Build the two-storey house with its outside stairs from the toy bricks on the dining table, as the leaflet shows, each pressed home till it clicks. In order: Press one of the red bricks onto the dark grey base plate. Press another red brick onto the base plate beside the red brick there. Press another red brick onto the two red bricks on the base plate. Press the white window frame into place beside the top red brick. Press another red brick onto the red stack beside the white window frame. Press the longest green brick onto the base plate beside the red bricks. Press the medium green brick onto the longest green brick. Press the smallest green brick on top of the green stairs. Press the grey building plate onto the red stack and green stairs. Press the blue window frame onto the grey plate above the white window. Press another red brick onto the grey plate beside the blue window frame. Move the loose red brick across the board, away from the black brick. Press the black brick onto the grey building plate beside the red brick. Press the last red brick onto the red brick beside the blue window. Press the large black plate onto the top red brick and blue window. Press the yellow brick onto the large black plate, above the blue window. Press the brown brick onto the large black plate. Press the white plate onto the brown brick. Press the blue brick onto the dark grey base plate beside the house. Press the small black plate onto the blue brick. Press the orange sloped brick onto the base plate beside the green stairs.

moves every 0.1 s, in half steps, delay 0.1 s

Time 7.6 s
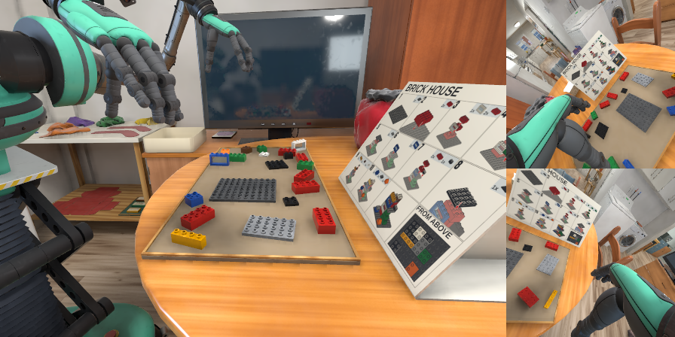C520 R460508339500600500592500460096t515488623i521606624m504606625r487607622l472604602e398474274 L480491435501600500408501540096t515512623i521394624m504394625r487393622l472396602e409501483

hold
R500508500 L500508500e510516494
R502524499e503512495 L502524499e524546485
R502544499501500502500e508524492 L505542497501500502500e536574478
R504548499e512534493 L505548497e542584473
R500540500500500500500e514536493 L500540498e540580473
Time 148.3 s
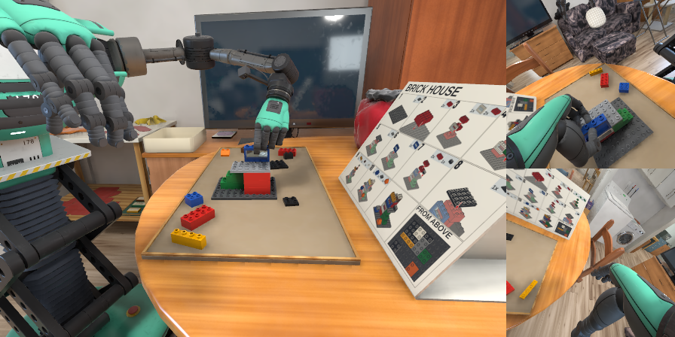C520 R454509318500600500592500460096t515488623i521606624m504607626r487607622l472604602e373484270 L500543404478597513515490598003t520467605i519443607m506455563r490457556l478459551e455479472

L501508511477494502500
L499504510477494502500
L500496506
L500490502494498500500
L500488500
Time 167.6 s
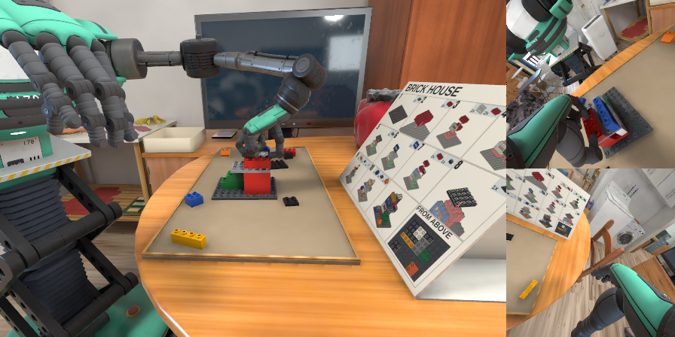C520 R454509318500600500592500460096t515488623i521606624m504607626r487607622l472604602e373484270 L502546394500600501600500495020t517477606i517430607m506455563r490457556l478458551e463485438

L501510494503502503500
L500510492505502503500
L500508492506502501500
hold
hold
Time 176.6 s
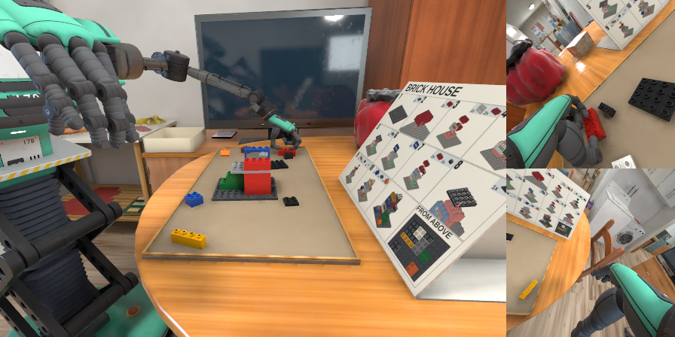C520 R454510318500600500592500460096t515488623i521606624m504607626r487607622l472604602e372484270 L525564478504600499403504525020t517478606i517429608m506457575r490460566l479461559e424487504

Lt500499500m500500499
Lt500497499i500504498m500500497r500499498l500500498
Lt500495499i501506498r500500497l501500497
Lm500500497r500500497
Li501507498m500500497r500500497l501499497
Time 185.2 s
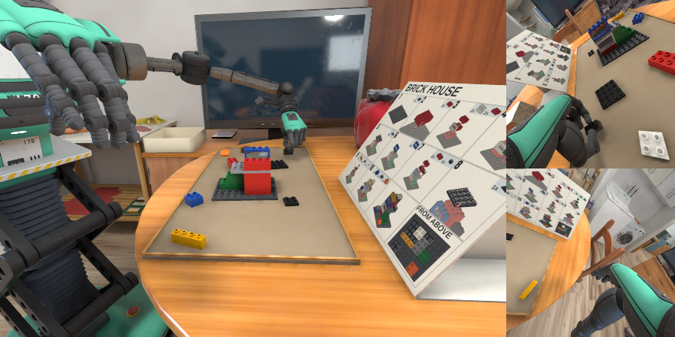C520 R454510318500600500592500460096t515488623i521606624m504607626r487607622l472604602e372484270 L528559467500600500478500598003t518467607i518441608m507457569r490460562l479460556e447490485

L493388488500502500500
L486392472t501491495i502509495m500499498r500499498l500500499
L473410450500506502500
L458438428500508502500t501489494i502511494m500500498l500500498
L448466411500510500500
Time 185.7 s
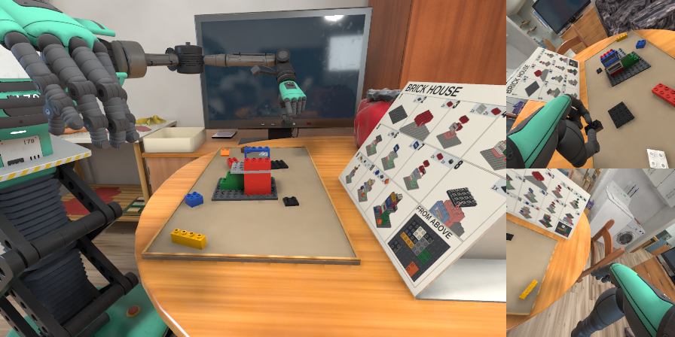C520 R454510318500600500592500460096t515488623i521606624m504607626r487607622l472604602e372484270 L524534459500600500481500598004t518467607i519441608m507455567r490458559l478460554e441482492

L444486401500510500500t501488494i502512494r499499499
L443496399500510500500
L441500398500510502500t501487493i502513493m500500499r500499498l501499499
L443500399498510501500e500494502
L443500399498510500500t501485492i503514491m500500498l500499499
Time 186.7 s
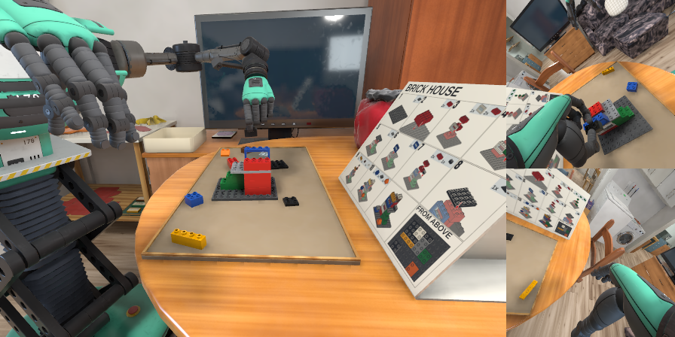C520 R454510318500600500592500460096t515488623i521606624m504607626r487607622l472604602e372484270 L495531409501600501497499600003t517467607i520442609m507456564r490457557l478458552e439481493

L450532413498508500500e531494467
L463548435500506500500t502485492m500499499r500499499l500500499e526498471
L480560466500504502500
L494548490
L498534501
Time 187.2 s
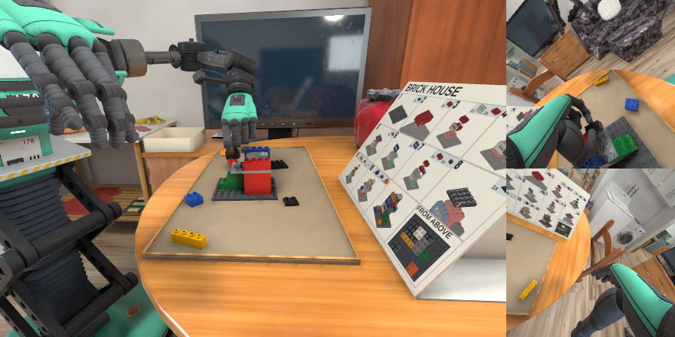C520 R454510318500600500592500460096t515488623i521606624m504607626r487607622l472604602e372484270 L486541393500600501503499600004t518467607i520442609m507455563r490456556l478458551e446481487

L500514502
L500506500
L502504500
hold
hold
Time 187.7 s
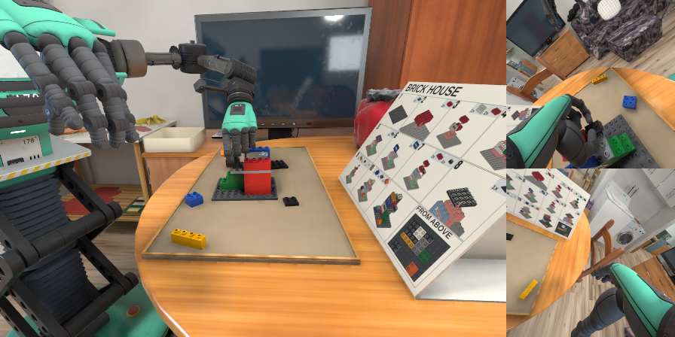C520 R454510318500600500592500460096t515488623i521606624m504607626r487607622l472604602e372484270 L486545393500600501503499600004t518467607i520442609m507455563r490456556l478458551e446482486

hold
L502500499501496502500
L505500495505492505500
L508500494506490508500
L508500494506490508500
L509500496506490508500
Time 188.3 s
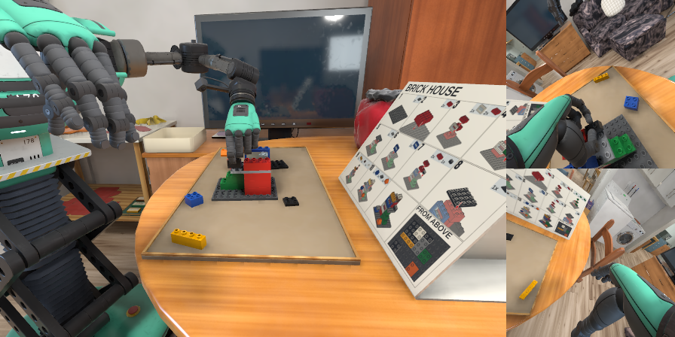C520 R454510318500600500592500460096t515488623i521606624m504607626r487607622l472604602e372484270 L487545392497600503499497600004t518467607i520442609m507455563r490456556l478458551e447482485

L507500496505492505500
L504504499503494503500
L502506500
hold
L498502500t503485491
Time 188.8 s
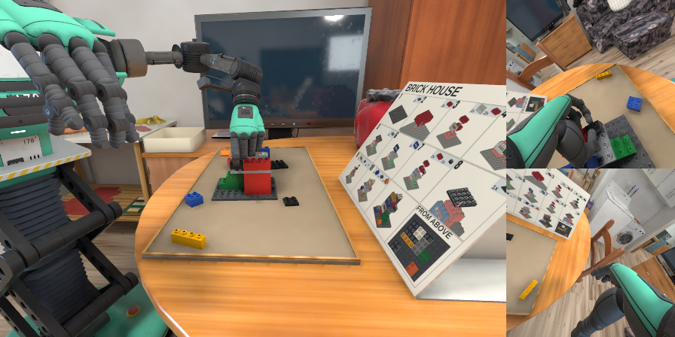C520 R454510318500600500592500460096t515488623i521606624m504607626r487607622l472604602e372484270 L488546392492600506492493599004t518467607i520442608m507455563r490456556l478458551e449481482

hold
L500502498
L502502499
L504502501
L501502504
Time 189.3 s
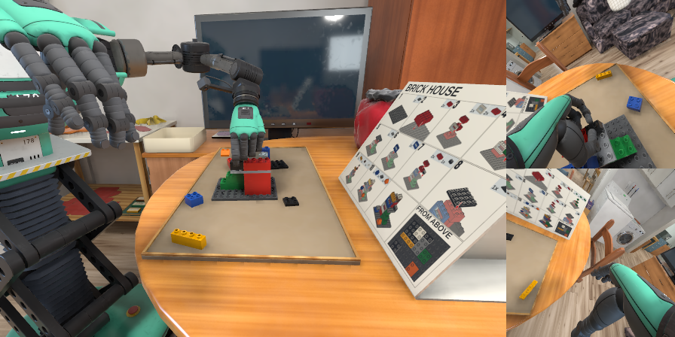C520 R454510319500600500592500460096t515488623i521606624m504607626r487607622l472604602e372484270 L488546392492600506493493599004t518467607i520442608m507455563r490456556l478458551e449481482

L499502504
L495502503
L494502500
L498502500
L502504500
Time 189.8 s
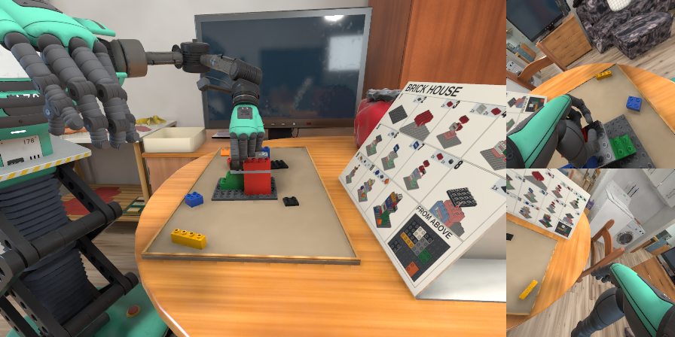C520 R454510318500600500592500460096t515488623i521606624m504607626r487607622l472604602e372484270 L488546392493600506493493600004t518467607i520442608m507455563r490456556l478458551e449482483

L502512500502500500500
L502520500504500501500
L500518500
L500516500
hold
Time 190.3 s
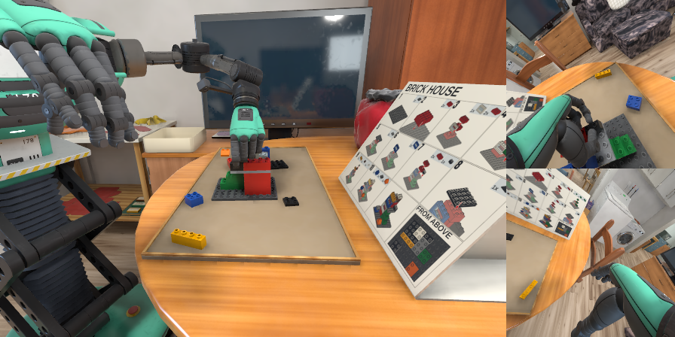C520 R454510319500600500592500460096t515488623i521606624m504607626r487607622l472604602e372484270 L488547392493599507493492599004t518467606i520441608m507455563r490456556l478458551e450482482

L500516500
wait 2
L500510500500500502500t501492497i500507497
L500506502498500501500t500499500i500501500
L500500502t500501500i500499500
L500496500t500502500i500498500
L500494500t500503500i500497500
Lt500505501i500494500m500501502r500501502l500501501
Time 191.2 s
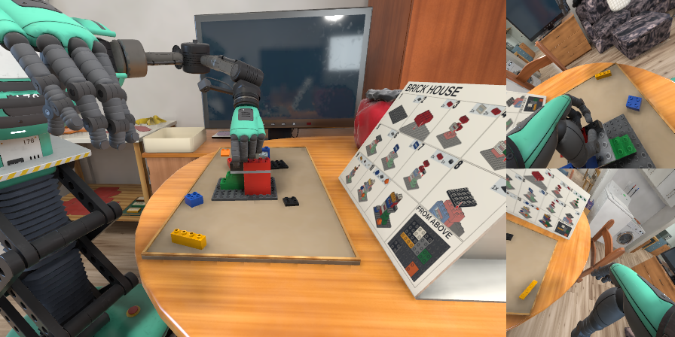C520 R454510318500600500592500460096t515488623i521606624m504607626r487607622l472604602e372484270 L488547392492599506493493599005t518468606i520441608m507455563r490456556l478458551e449482482

Lt499504500i498494500m500501506r500502503l501501504
Lm500502507r500502506l501503504
Li498498500m500501507l501501505
L500492500t499504500i498495500m500500505r500500504
L498480500t499506501i498494500m500500504r500500502l500500503e497486503
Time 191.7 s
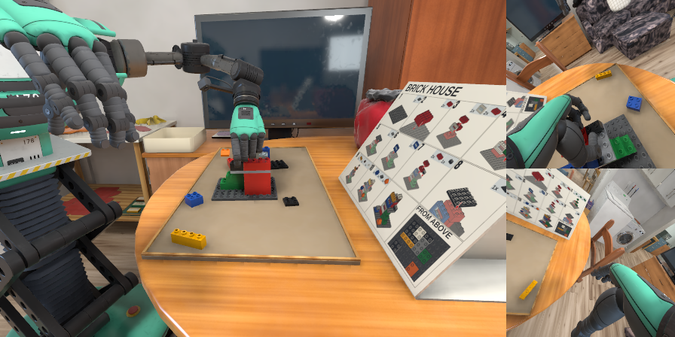C520 R454510318500600500592500460096t515488623i521606624m504607626r487607622l472604602e372484270 L488546392492599506493493599013t517473606i518434608m507457570r490459562l479461555e449482482

L496472516498500500500t499505500i499495500r500500502
L491472543497496497500l500500502
L489480576497492497500r500501502
L483490599497490497500
L482498611495490497500
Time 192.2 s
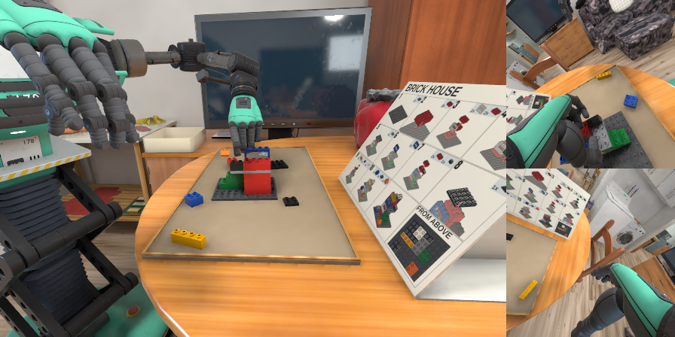C520 R454510318500600500592500460096t515488623i521606624m504607626r487607622l472604602e372484270 L487541397493600505491495599022t516479607i517427608m507457574r490459565l478461559e443481489

L481500615495490495500
L481500615495490495500
L481500615497490497500
L481506615497490497500e403524540
L482514611495490497500e406524530
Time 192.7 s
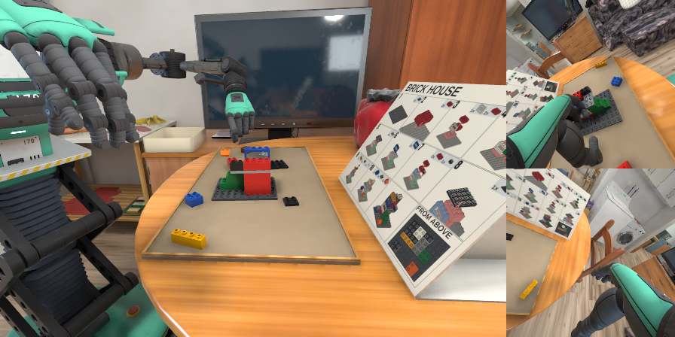C520 R454510318500600500592500460096t515488623i521606624m504607626r487607622l472604602e372484270 L483541428498600499481500598022t516479607i517427608m507457574r490460566l478461559e419486507

L484536597497492497500e420522523
L488562573499494498500e448514512
L493580546500496498500
L497576520
L499554504
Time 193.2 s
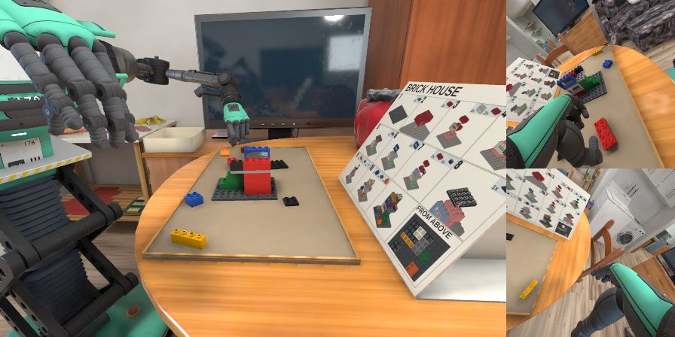C520 R454510319500600500592500460096t515488623i521606624m504607626r487607622l472604602e373485270 L479552449501600496474504597022t516479607i517427608m507457574r490460566l478461559e403491511

L500532500500500500500
L500514500
L500506500
L500504500
hold
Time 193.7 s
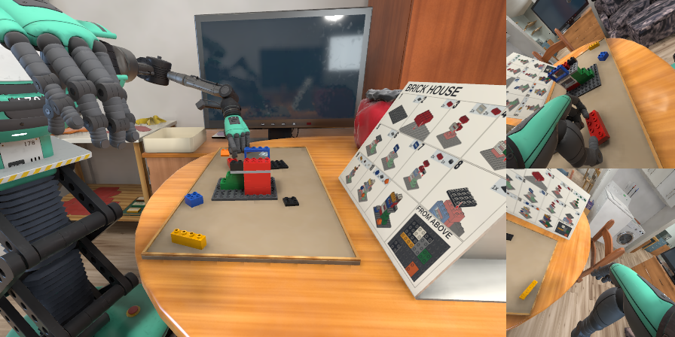C520 R454510319500600500592500460096t515488623i521606624m504607626r487607622l472604602e373485270 L479560450501600496474504597022t516479607i517427608m507457574r490460566l478461559e404491511

hold
hold
L498506500500496500500
L498512500500492500500
L500518500
L500516500
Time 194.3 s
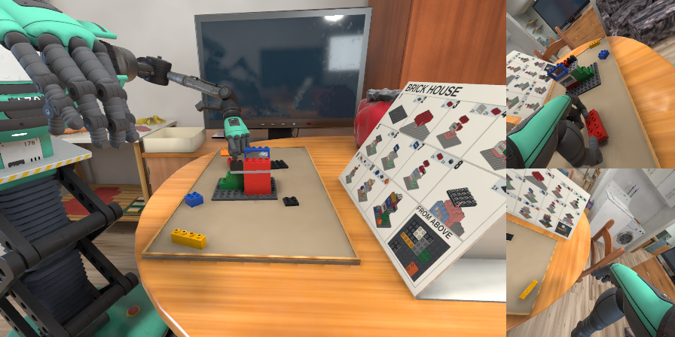C520 R454510318500600500592500460096t515488623i521606624m504607626r487607622l472604602e373485270 L479561450501600497472504596022t516479607i517427608m507457574r490460566l478461559e404491511

L500510500
hold
hold
Lt501495500i501505500
hold
Li500502500
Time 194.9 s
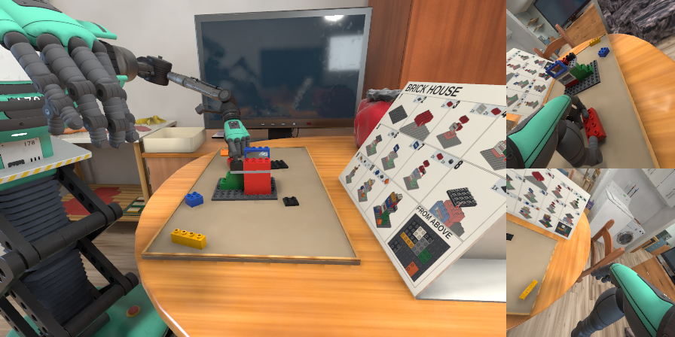C520 R454510318500600500592500460096t515488623i521606624m504607626r487607622l472604602e373485270 L479564450501600497471504596020t516478606i517429608m507457574r490460566l478461559e404491511

Lt501500500
Lt500498499i500504498m500500498r500500499l501500499
Lt501496499i501506498m500500497r500500497l501500497
Lm500500497
L500502500500498500500t501495499i501506498m500500497r500500497l501500497
Lm500500497r500500497
Lm500500497l500500498
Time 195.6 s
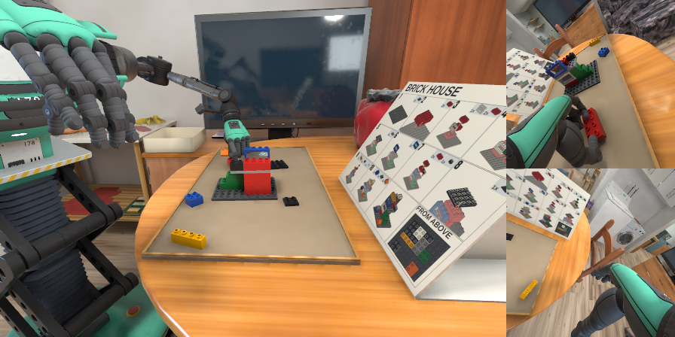C520 R454510318500600500592500460096t515488623i521606624m504607626r487607622l472604602e373485270 L479564449501600497471504595019t516477606i517429608m507457571r491460563l479461556e404491511

Lm500500497r500500497l500500498
L500496500
L500466500m500500497r499499497l500499498
L500430500e480504505
L499400498e476506504
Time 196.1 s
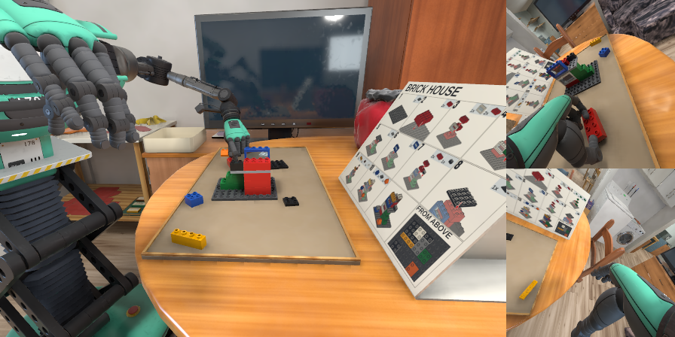C520 R454510318500600500592500460096t515488623i521606624m504607626r487607622l472604602e373485270 L480562450501600497470504595019t517477606i517430608m507457566r490460559l479460553e404490511

L501386494500496500500t500494498i501506498m500499498r500499499l500499499e486504505
L505388479500486500500
L514398460500474502500
L523428434500458502500m500499499r500499499l500499499
L527456416502446500500
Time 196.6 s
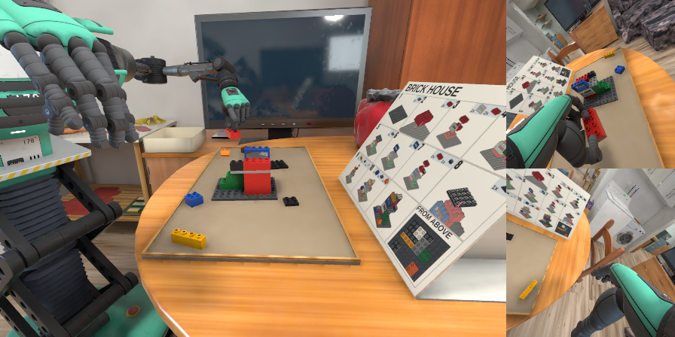C520 R454510319500600500592500460096t515488623i521606624m504607626r487607622l472604602e372484270 L481535446502600497461504592019t516477606i517430608m507456563r490459557l478459552e401490512

L530482405502438500500
L531494403500436500500
L531500403498436500500
L531500403500436498500
L533500403501436496500
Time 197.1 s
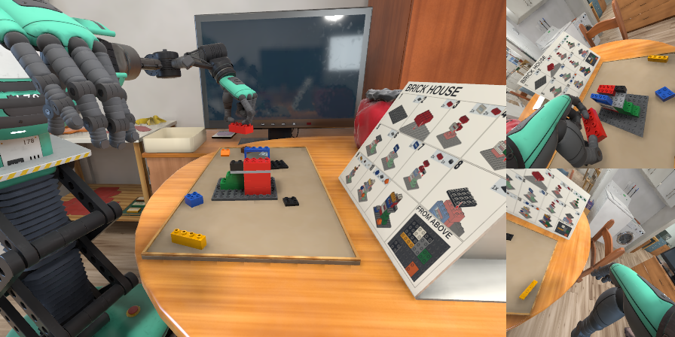C520 R454510318500600500592500460096t515488623i521606624m504607626r487607622l472604602e372484270 L487530426501600498425502566019t516477606i517430608m507455562r490458556l478458551e418485507

L533500401501436496500e622480417
L533506403499436498500e619478396
L529514410500440498500e604476390
L521532435500456498500e572492411
L512542462500474498500
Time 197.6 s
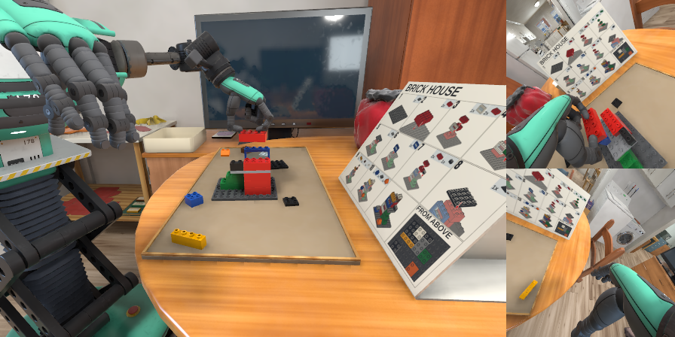C520 R454510318500600500592500460096t515488623i521606624m504607626r487607622l472604602e372484270 L496531399503600499401503512019t516477606i517430608m507455562r490458556l478458551e446481486

L503540486
L501522496500496500500
L500510500
L500506500
hold
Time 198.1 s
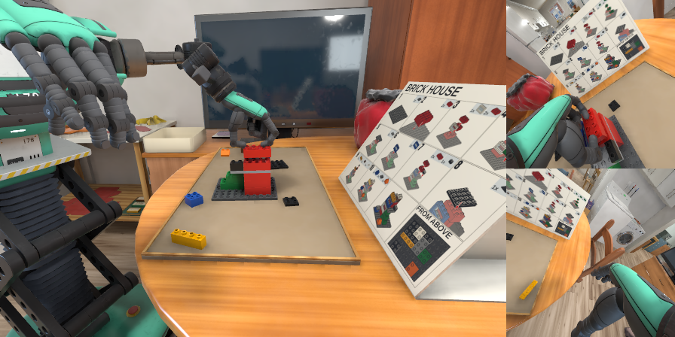C520 R454510319500600500592500460096t515488623i521606624m504607626r487607622l472604602e372484270 L498538394503600499400503500019t516477606i517430608m507455562r490458556l478458551e452482478

hold
hold
L498504500498504500500
L498508500498506500500
L498510501
L498508501
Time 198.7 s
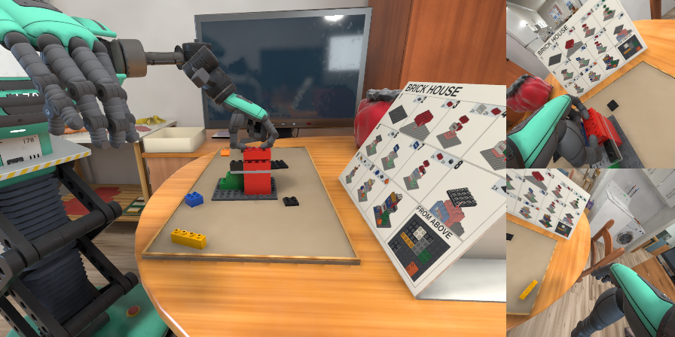C520 R454510318500600500592500460096t515488623i521606624m504607626r487607622l472604602e372484270 L498540394503600498400503502019t516477606i517430608m507455562r490458556l478458551e451482479

L495506503
hold
L496502499
L497504497
L498504500
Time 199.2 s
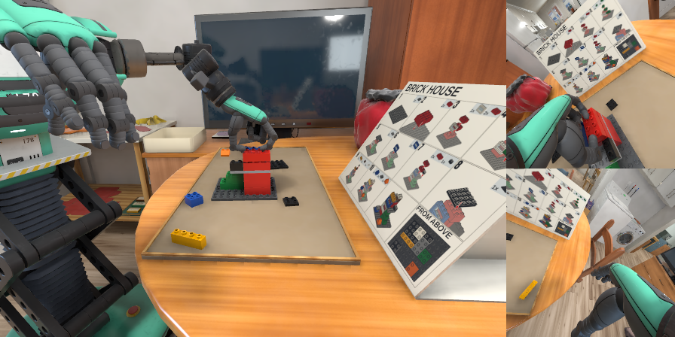C520 R454510318500600500592500460096t515488623i521606624m504607626r487607622l472604602e372484270 L497541394504600498400504502019t516477606i517429608m507455562r490458556l478458551e451483479

L497504503
L500504502
L500506498500500502500
L500512498
L502520500499500504500
